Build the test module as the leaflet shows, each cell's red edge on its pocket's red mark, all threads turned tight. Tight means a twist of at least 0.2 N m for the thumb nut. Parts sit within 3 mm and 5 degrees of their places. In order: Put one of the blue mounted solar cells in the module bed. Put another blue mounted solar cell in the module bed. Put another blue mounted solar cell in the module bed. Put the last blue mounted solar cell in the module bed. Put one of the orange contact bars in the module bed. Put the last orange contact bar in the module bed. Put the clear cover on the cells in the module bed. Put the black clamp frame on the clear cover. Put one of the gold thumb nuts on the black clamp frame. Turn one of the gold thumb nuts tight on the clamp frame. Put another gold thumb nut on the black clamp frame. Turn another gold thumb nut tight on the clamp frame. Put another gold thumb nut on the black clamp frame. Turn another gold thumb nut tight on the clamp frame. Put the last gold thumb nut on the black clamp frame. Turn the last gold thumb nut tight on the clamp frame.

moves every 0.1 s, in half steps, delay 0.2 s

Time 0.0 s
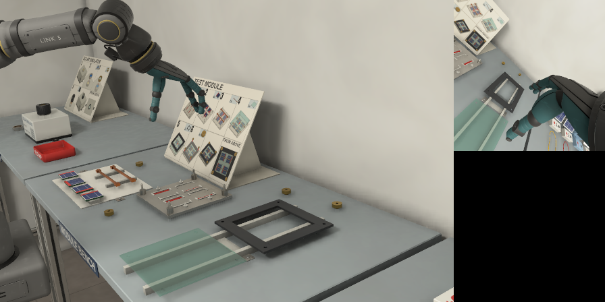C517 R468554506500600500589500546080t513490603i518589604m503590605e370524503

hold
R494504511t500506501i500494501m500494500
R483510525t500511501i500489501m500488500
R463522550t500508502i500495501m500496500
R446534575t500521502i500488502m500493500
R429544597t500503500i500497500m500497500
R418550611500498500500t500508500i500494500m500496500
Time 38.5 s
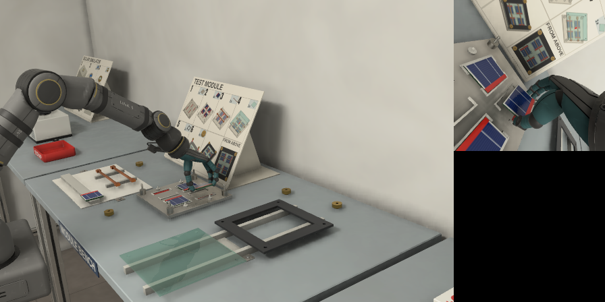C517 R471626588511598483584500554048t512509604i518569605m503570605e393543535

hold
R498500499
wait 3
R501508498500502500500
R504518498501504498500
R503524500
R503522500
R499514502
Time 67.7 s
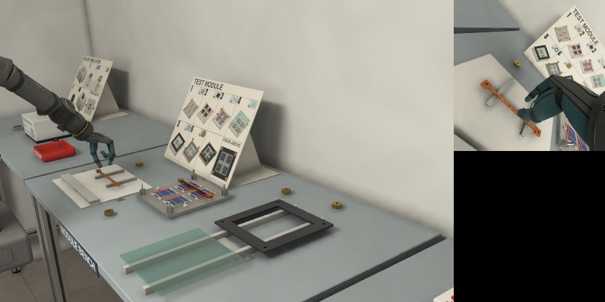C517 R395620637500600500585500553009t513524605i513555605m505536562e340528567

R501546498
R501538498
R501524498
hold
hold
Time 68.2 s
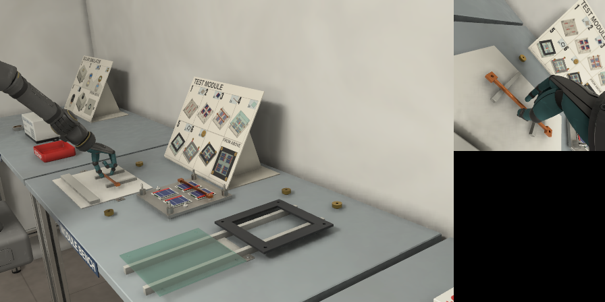C517 R395629637500600500585500553010t513524605i513556605m505536562e339531572

hold
hold
Rt500507499i500496500
hold
Rt500506500i500496500
Rt500504500i500495500
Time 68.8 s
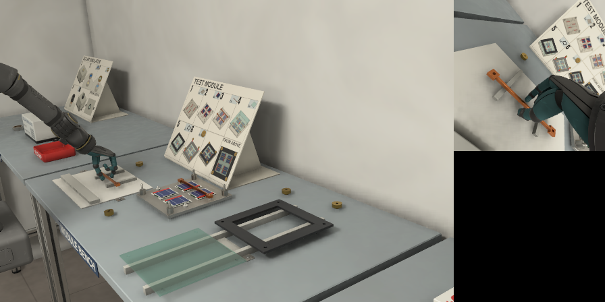C517 R395631637500600500585500553008t513525605i513555605m505536562e339532574

Rt500503500
Rt500505500i501495500
Ri501495500
Rt500505500i501495500
Rt500502499i500498499
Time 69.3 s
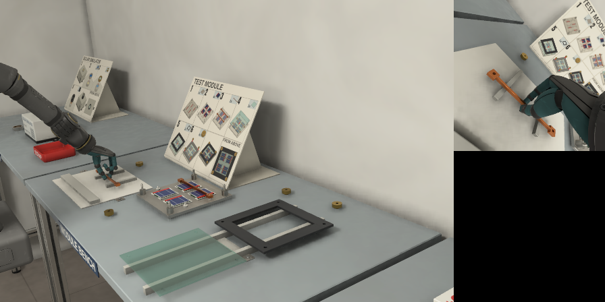C517 R395631637500600500585500553000t513533605i513548606m505536562e339532574

Rt501506497i501494497m500500498
Rt501507497i501494497m500500497
Ri501493498
Rm500500497
Rm500500497
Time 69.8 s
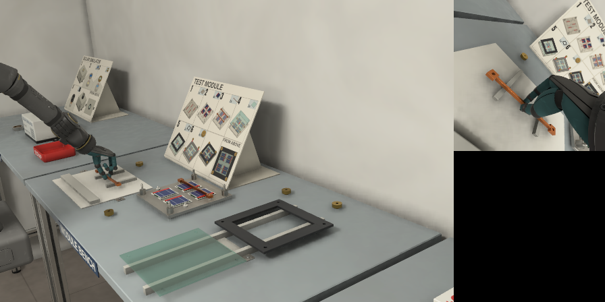C517 R395631637500600500585500553000t513534604i514546605m505536560e339532574

R501496498
R501478498m500500497
R507458495
R526440477
R551434454
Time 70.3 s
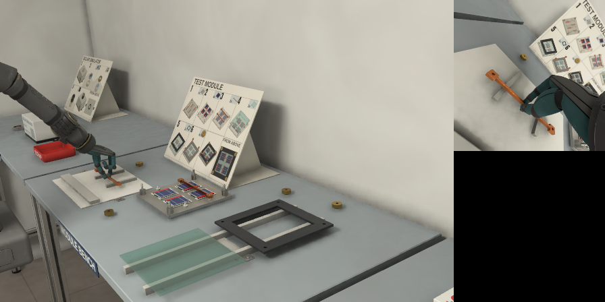C517 R395629637500600500585500553000t513534604i514546606m505536556e339532573

R582450425
R604470406
R618486395
R623494388
R626496385
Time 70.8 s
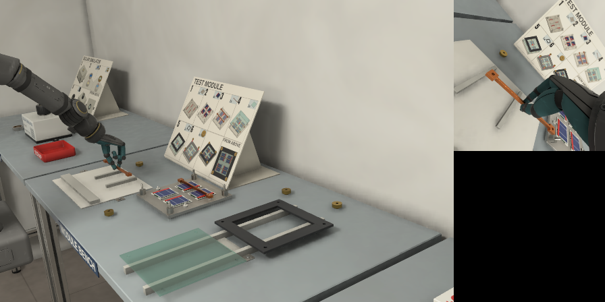C517 R408620625500600500585500553000t513534604i514546606m506536555e344527562

R626496385
R629496385
R626496385
R618502392
R603508405
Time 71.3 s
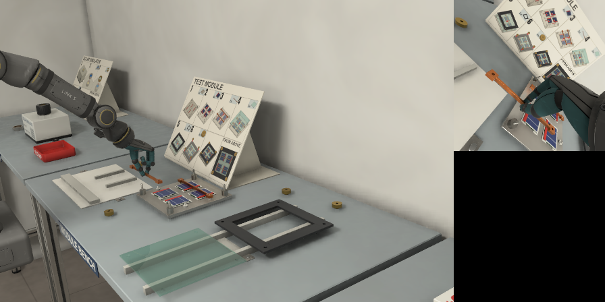C517 R430619605499600500585500553000t513534604i514546606m506536555e357528552

R570524433
R540536462
R515534484
hold
hold
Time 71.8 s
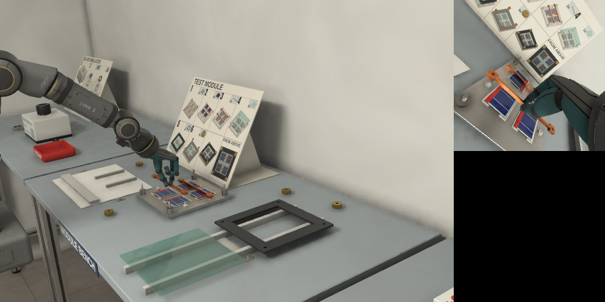C517 R449622589499600500585500553000t513534604i514546606m506536555e369533543

hold
hold
hold
R500498500500498500500
hold
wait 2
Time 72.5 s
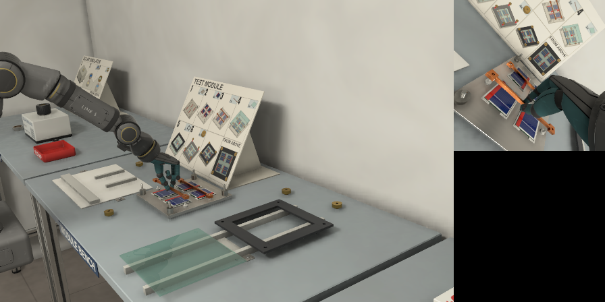C517 R449625588500600500585500553000t513534604i514546606m506536555e370534543

hold
R500502500502502497500
R501504498503504492500
R500506497505504491500
R500508497503504490500
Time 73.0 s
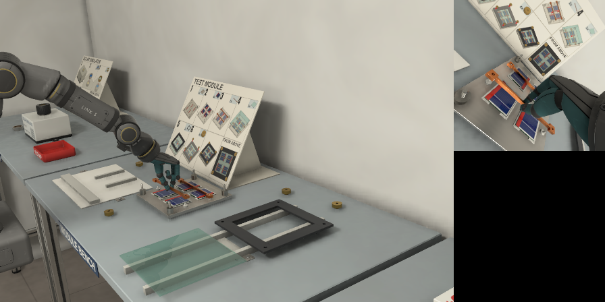C517 R449625588501600501585499553000t513534604i514546606m506536555e371534543

R498508499503504490500
R498508499504504488500
R498510499505504491500
R498512499503504492500
R500512500
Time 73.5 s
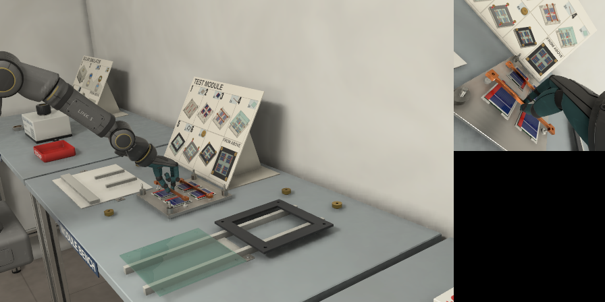C517 R449626588507600503586492551000t513534604i514546606m506536555e370533543

R500512500
R500512500501500498500
R501512498
R501508498
R500504500
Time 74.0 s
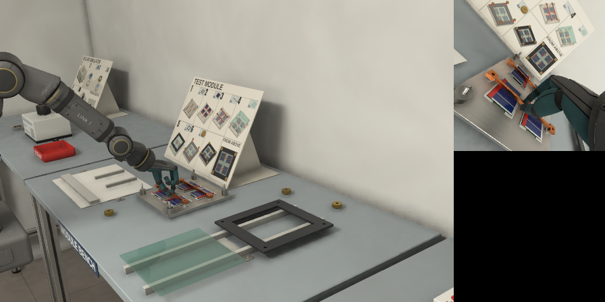C517 R449629588511599504586489549000t513534604i514546606m506536555e370534543

hold
hold
hold
Rt501504499i501495498m500501500
Rt500502500i500498500m500501500
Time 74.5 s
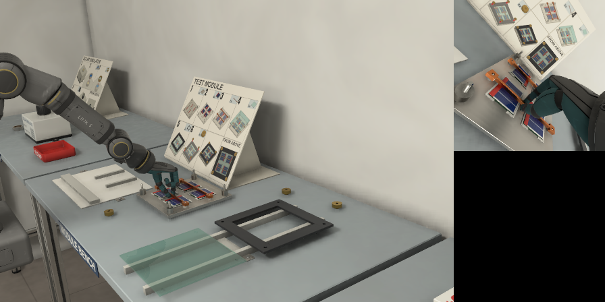C517 R449630588511599505586488549000t513534604i514546606m506536555e371534543

Rt500499500i500501500m500499500
Rt500499500i500501500m500499500
Rt500498500i500502500
Rt500498500i499503500
Rt500494500i499506500m500500501
Rt500493500i499506500m500500504
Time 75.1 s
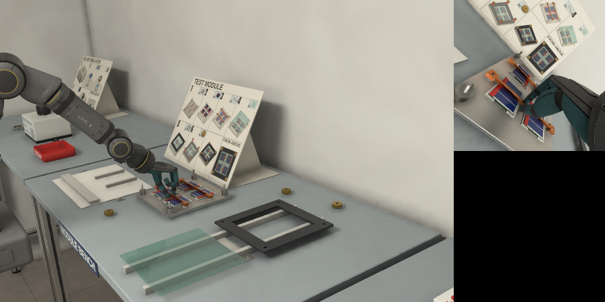C517 R449630588511599505586488549000t512532605i514548606m506536555e371534543

hold
Rm500500504
Rt500498500m500501503
Rt500498500m500500502
Rm500500502
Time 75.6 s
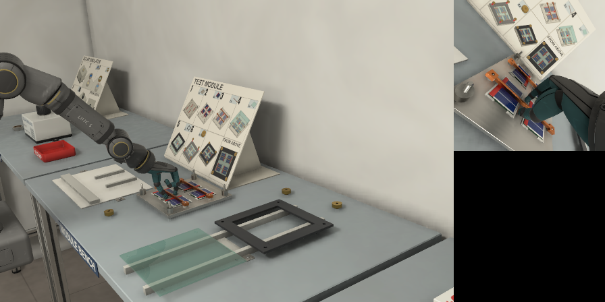C517 R449630588511599505586488549008t512525605i512554606m506536560e371534543

hold
Ri500500499
Rt501499500
hold
Rt501499500
R501498498
R501482498
R501464498
R500440500
R500428500t499501500
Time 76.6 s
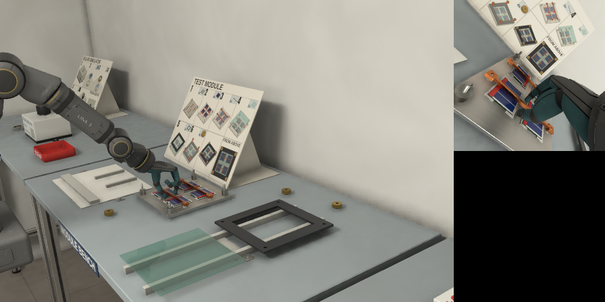C517 R449630588511599505586488549009t513523604i513554605m506536562e371534543

R500440500
hold
R502486501
hold
hold
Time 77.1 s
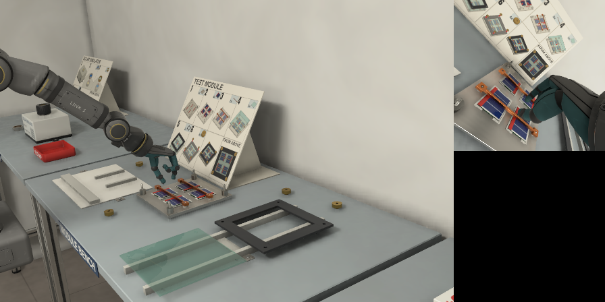C517 R449619588511599505586488549009t512524604i513554605m506536562e365530542

hold
Rt500499501i500502501
Rt500492502i500511502m499501508
Rt500480502i502522502m498512530
Rt500471499i502526500m497531540
Rt501473497i504524497m498549533
Ri504514497m500538515
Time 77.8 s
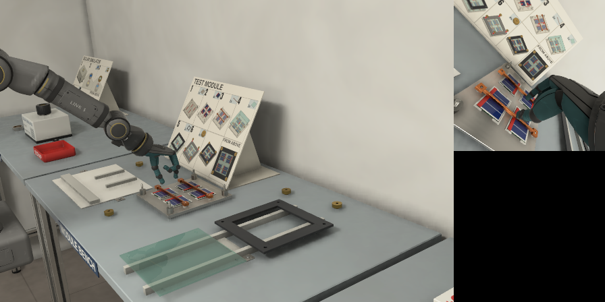C517 R449618588511599505586488549016t512520606i513561607m505536567e365530542

Rt500492498i503507498m501524502
Rt500497499m501512499
hold
R503500490499502502500t500502501i500498501m500499500
R509500472t500514503i500491502m500492500
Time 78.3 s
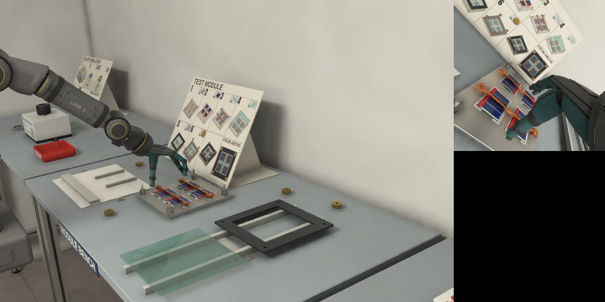C517 R449618588511599505586488549080t513490604i517588605m504584606e365530542

R522500443498504506500t500504501i500499500m499500500
R534500412495508509500t500514503i500494502m500498501
R543500387496510512500t500496499i500504499m500502500
R548500367495512513500
R551502357495512513500i500503499
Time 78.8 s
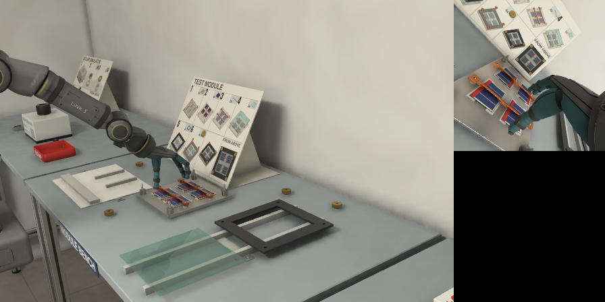C517 R451618583509600504587490548074t513497605i518583606m503585606e366531538

R552500353493512515500
R553500351493512515500
R553502351493512515500
R553502351493512515500
R553502351493512515500
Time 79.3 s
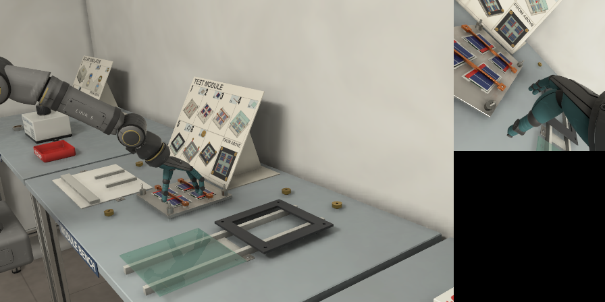C517 R461618553499600499591502541079t513494604i518585605m504586605e371535528

R552502356495512516500
R550502359496512515500
R543508381496510512500
R531518412497508508500
R518522448
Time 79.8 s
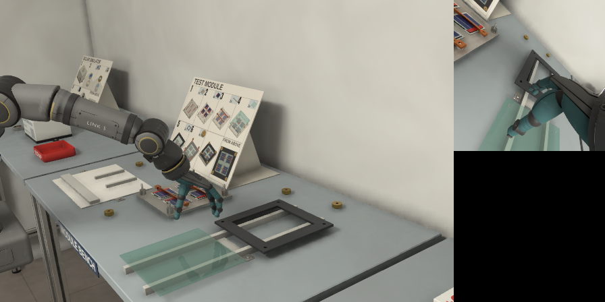C517 R472619523487599496594513533079t513493604i518585605m504586605e380546520

R510516475
R503508490
hold
hold
hold
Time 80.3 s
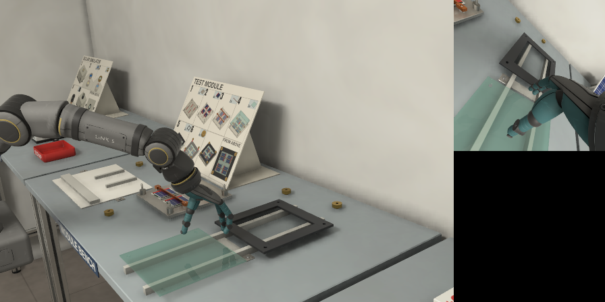C517 R476622511484599495594517529079t513493604i518585605m504586605e385554516

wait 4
R500498503
hold
hold
R500510503
R502522504
R502534504
R500538503
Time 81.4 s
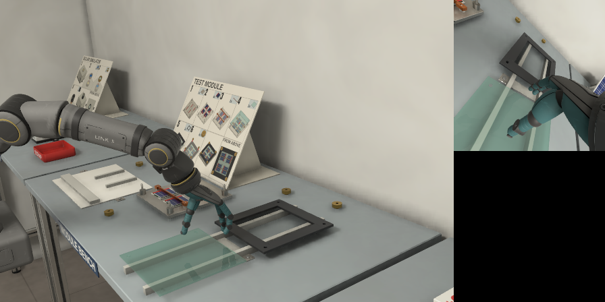C517 R476623511484599495594517529079t513493604i518585605m504586605e385554516

R492532497
R482524491
R474514485
R468506480
R462502478499500502500m500499500
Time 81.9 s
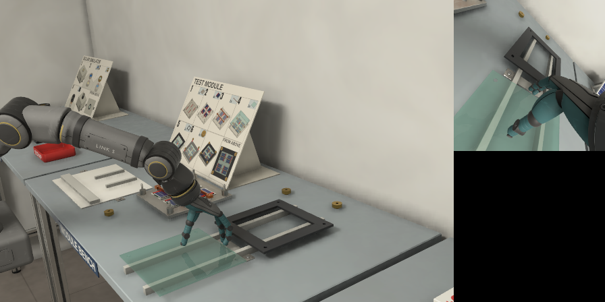C517 R475629511484599495594517529079t513493604i518585605m504586605e385556516

R457500474
R454498471
R452498470
R455498473m500499500
R462500478
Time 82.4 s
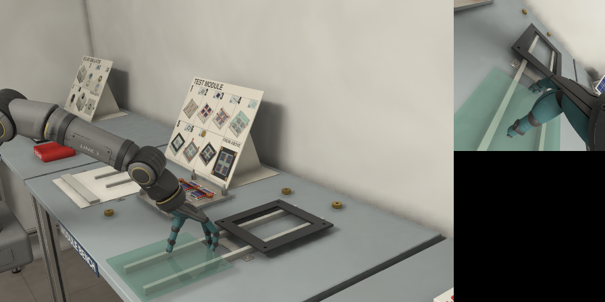C517 R467630506484599495594517529080t513493604i518585605m504586605e380550513

R476500486
R486500492
hold
hold
hold
